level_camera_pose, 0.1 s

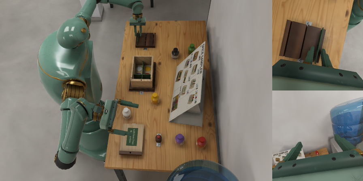R -88 929 485, 97 17 -17, -19 9 -98, 110. L -94 1363 1402, -4 93 -38, -100 -1 8, 24. Base. Camera 2264, -7 83 56, 100 8 0
R478732371597517483481509402110 L476841601496593462400499508024 B500500500

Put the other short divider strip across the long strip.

L477840601497593462400499507000
